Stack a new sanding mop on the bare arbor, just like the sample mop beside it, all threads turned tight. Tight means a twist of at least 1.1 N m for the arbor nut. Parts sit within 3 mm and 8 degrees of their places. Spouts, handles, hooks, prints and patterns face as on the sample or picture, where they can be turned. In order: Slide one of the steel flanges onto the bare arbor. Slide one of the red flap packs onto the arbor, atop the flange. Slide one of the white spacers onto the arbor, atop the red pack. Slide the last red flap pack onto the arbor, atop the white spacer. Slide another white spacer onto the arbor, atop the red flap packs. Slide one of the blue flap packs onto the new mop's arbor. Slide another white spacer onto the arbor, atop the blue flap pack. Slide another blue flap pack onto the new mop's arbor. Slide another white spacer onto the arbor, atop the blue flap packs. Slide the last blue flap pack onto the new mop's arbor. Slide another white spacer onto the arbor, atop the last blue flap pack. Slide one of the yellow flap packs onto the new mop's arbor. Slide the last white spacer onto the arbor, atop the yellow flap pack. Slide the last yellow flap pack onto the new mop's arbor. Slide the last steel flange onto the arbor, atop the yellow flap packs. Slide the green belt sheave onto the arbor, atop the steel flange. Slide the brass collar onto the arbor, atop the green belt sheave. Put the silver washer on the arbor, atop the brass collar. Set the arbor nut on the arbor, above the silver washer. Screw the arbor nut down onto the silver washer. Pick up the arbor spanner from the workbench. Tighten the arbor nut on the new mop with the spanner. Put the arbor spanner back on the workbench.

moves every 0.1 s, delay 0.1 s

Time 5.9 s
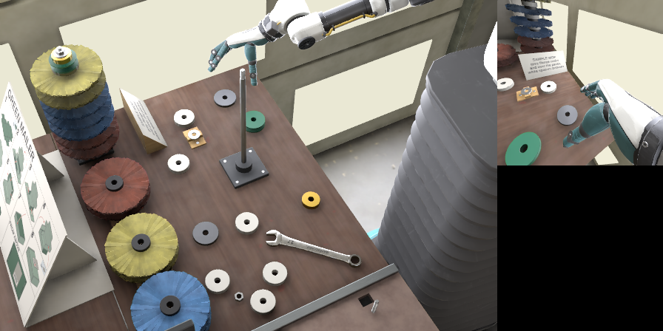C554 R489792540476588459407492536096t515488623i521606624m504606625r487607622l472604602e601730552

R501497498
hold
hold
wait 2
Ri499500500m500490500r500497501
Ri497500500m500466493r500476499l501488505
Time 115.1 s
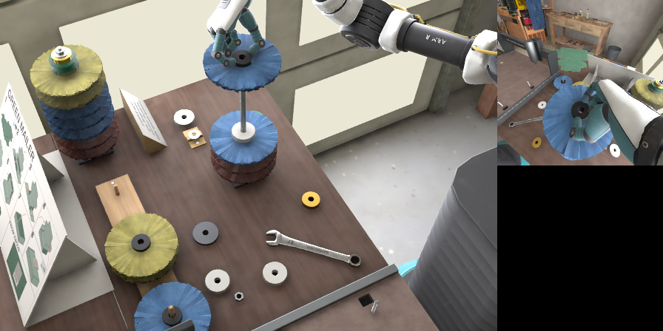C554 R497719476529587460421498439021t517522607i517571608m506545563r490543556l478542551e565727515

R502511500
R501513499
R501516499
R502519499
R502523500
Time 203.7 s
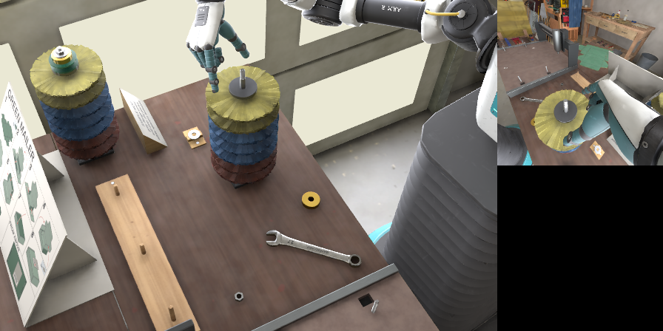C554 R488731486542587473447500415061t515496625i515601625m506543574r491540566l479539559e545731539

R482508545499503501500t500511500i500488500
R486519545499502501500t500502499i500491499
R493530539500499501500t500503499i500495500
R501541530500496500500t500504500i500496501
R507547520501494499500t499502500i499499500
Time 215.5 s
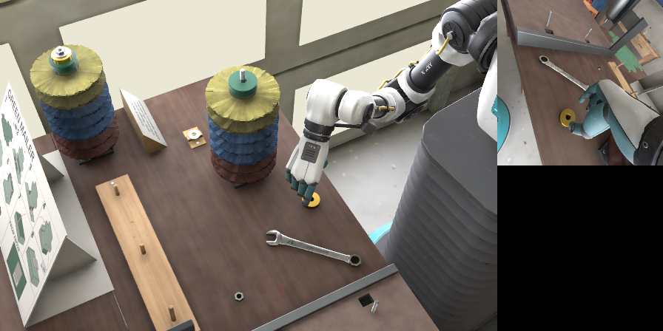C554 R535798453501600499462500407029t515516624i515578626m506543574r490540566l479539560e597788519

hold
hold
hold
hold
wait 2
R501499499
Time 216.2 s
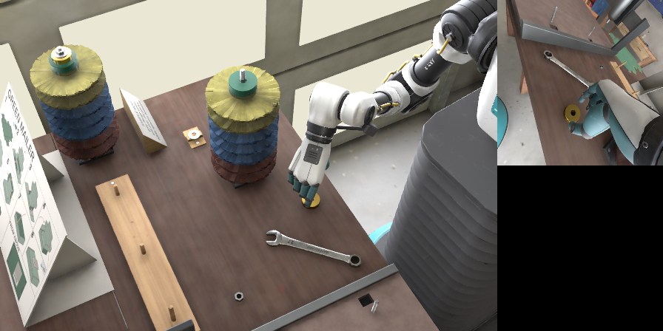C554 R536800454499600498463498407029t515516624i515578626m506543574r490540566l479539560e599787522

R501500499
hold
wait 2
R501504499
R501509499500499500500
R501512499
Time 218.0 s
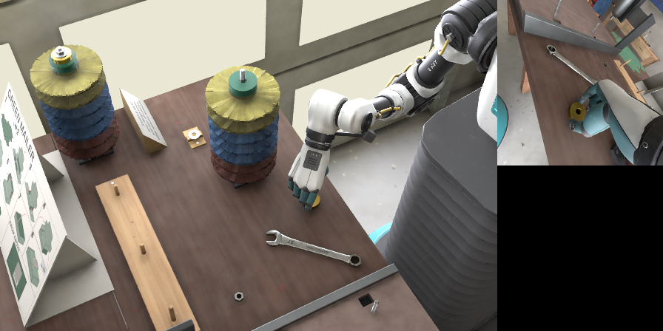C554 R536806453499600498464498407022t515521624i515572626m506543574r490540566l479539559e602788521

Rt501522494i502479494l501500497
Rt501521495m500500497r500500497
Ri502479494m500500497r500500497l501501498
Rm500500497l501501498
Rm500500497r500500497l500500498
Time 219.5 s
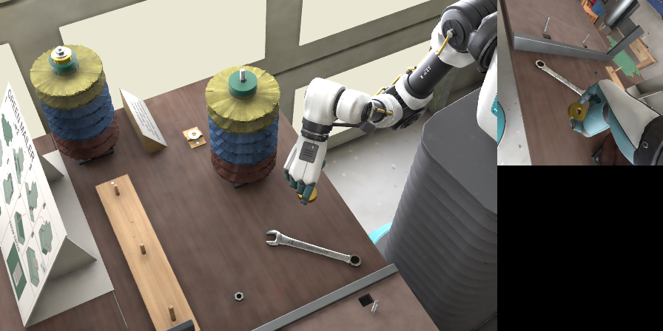C554 R532790447499600498464498407020t515523624i516571625m507544563r490542557l478542551e592790509

R485448493499495500500
R486448501499494500500
R487449506500495500500
R489447509500497500500
R489446510
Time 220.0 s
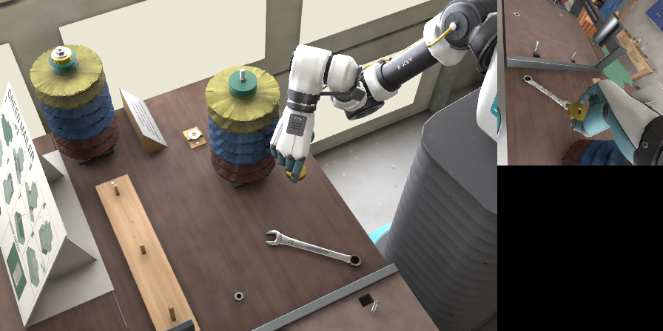C554 R523761447499600498472498404020t514523624i516571625m507545562r490542556l478542551e561774511

R490446512500500500500
R490447514500501499500
R488448517500502499500
R486450520500503500500
R484453523500504500500
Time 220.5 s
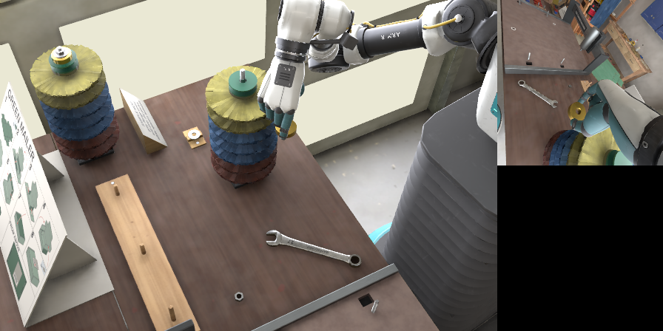C554 R517735455499600498469498405020t514523624i516571625m507545562r490542556l478542551e544749524

R481457527500504500500
R477461531500504500500
R474467533500503501500
R470474535499503501500
R471487529
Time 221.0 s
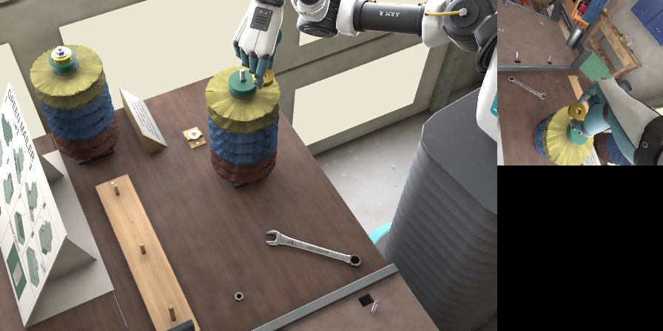C554 R503717472499600498463497407020t514523624i516571625m507545562r490542556l478542551e541732533

R477502518500500500500t503521494r500501500
R486509507501499500500
R495506502
hold
hold
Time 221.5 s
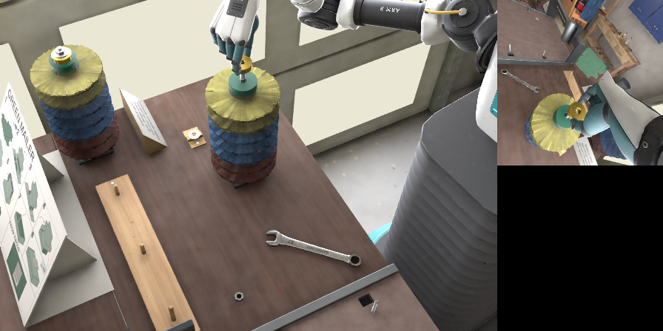C554 R496719477499600498464498407020t515523624i516571625m507545562r490543556l478542551e542732535

R502497499
hold
hold
R501498499
hold
R502499500
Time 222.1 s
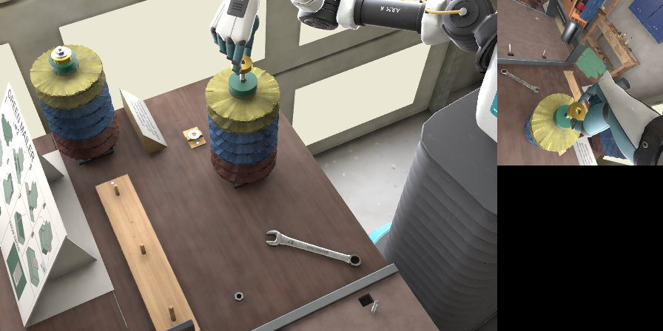C554 R496719477499600498464498407020t515523624i516571625m507545562r490543556l478542551e542732535

R503502501
R503505501
R503506500
R502508500
R501511500
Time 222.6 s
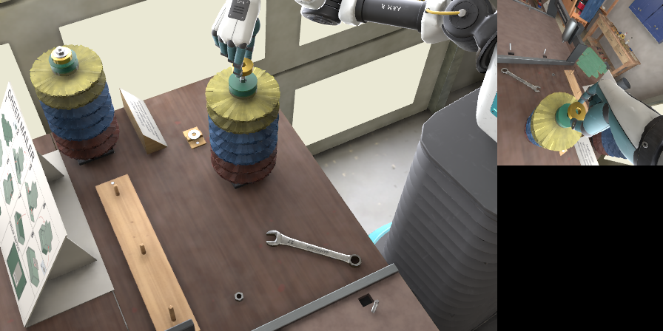C554 R497722477499600498464498407020t515523624i516571625m507545562r490543556l478542551e545731540

R501513500
R502512499
R502509499t501511498i501489498
Rt500501500i500499500
Rt500498500i500502500
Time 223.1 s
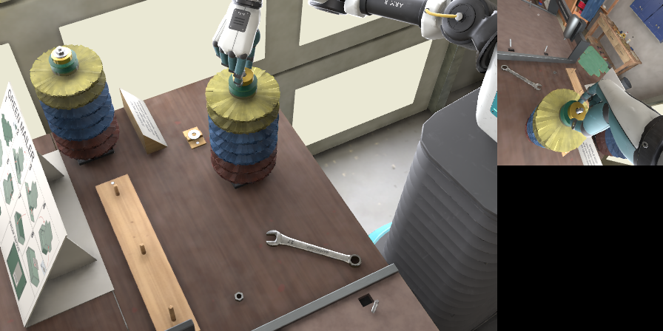C554 R497729477499600498464498407021t515523624i516572625m507545562r490543556l478542551e549730546

Rt500496500i500504500
Rt500493500i500506500m500499503r500499502l500499501
Rm500499506r500500504l501498505
Rt500496500i500502500m500500507r500499504l500499504
Rt500499500m500500506r500497504l501498504
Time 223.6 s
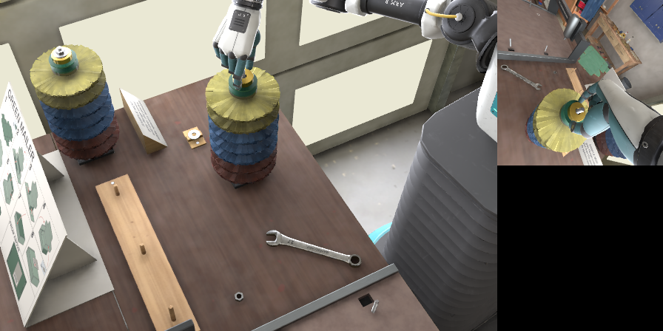C554 R497729477499600498464498407031t515515624i516578625m507544566r490542559l478540553e549730546

Rm500500505r500498504l500499504
Rm500499504r500499505l501499504
Rm500499503
Rr500500502
Rr500500501l500500501
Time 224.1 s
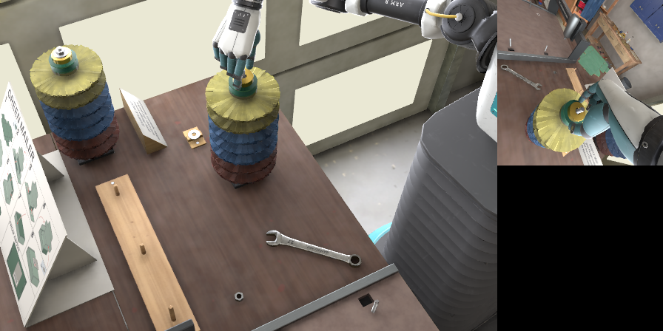C554 R497729477499600498464498407031t515515624i516578625m507543574r490540565l479539559e549730546

R501496499
R501486499
R499476500501500501500t500505500i500495500
R488479504501499503500
R475490509501497505500t500505500
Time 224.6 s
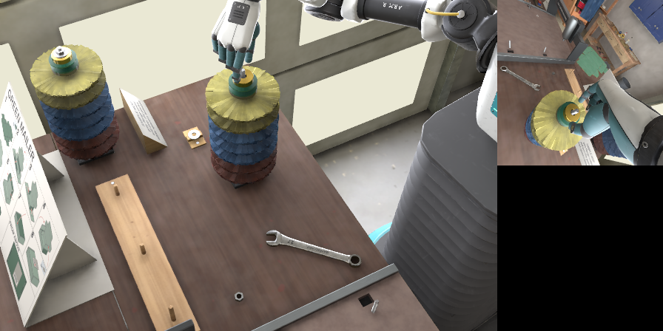C554 R495722478497600498464498407026t515518624i516574625m507543574r490540566l478539559e544732538

R464508514501496505500t500501500i500499500
R459523516501496504500t500505499i500494499
R460533516501496504500t499502500i499498500
R463537516501495505500t500507499i500493499m500500499r500500499l501500499
R470542516502494505500t500499500i500501500m500500501r500500501l501500500
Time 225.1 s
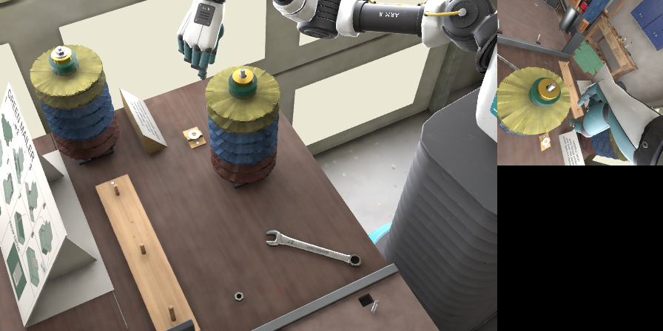C554 R474734486490600499472496404019t515523624i515570625m507543574r490540566l479539559e541737530

R476547516502493505500t500499500i500501500
R484551516502492504500r500500501l500500501
R489553516502491504500
R493553515501491504500
R496553514501490504500
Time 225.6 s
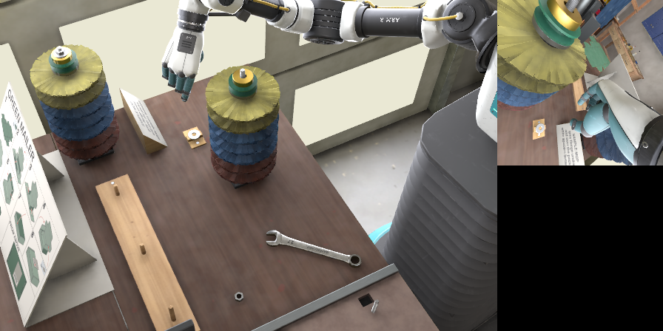C554 R465762494484599500486498401020t515522624i515571625m507543575r490540566l479539560e545743533

R499554514501490504500
R501554513500489504500
R503553511500488504500
R505551509500488505500
R506543506500489505500
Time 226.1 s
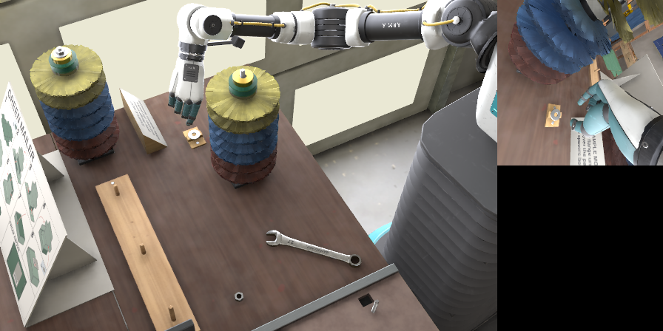C554 R464790501478597496507498400020t515522624i515571625m507543575r490540566l479539560e549750533

R506531503500491504500
R504515500
R503504499
hold
hold
hold
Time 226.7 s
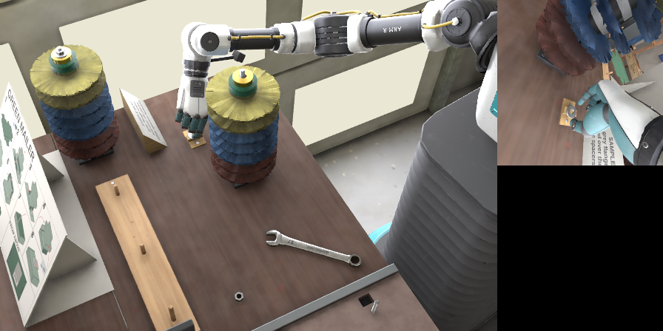C554 R465799501475597494515498401020t515522624i515571625m507543575r490540566l479539560e550752532

hold
hold
R502497500
hold
R502497500
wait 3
R502504499500499500500
R502510499
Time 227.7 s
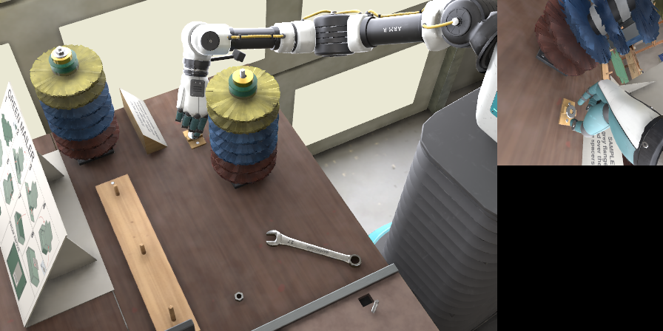C554 R466799501475597494515498401020t515522624i515571625m507543575r490540566l479539560e550753531

R502512499
R501510499
R501505499
hold
R502499500
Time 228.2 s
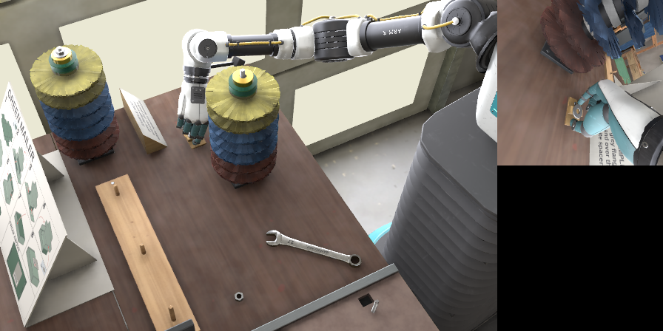C554 R466805501475597494516498401020t515522624i515571625m507543575r490540566l479539560e550754529

Rt500505500i499496500
hold
Ri500496500
Rt501504500i501495500
Rt501504500
Rt501500500i499500500
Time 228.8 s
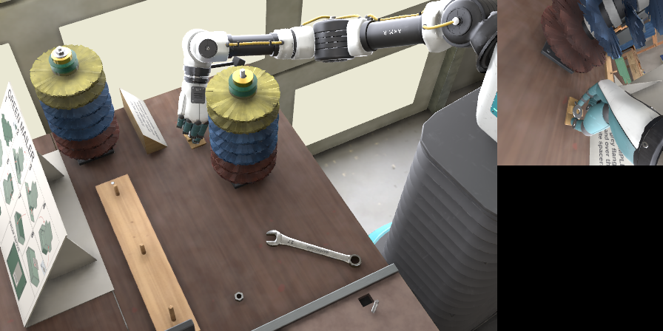C554 R466805501475597494515498401015t514525624i515566625m507543575r490540566l479539560e550754529

Rt501504499i500497499m500500498r500500499l500500499
Rt501506499i500496499m500500497r500500497l501500497
Rt501507499i501494499
Rm500500497r500500497
Rm500500497r500500497l500500497
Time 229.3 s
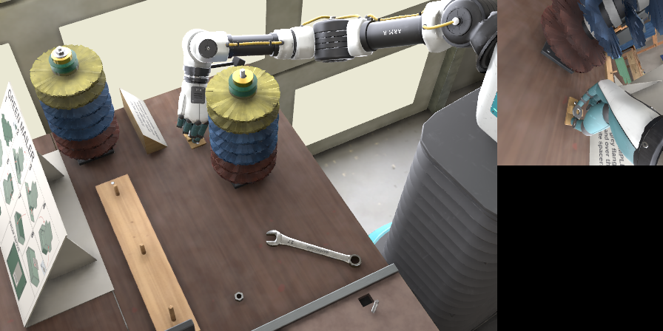C554 R466805501475597494515498401014t514526624i515565625m507543572r490540564l479539557e550754529

Rm500500497
Rm500500497r500500497l500501498
hold
R502495499
R502490499m500501498r500501499l500501499
